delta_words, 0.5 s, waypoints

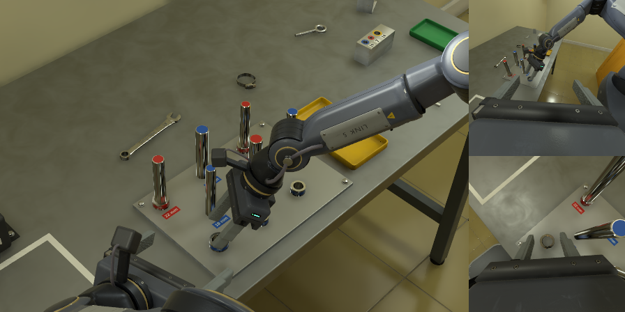R -6 1054 890, -51 86 -7, -13 0 99, 53. L -47 803 625, 47 40 79, 86 -1 -51, 110. Camera 1100, 1 70 71, 100 -2 0

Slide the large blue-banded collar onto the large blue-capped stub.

R down 23 L right 0
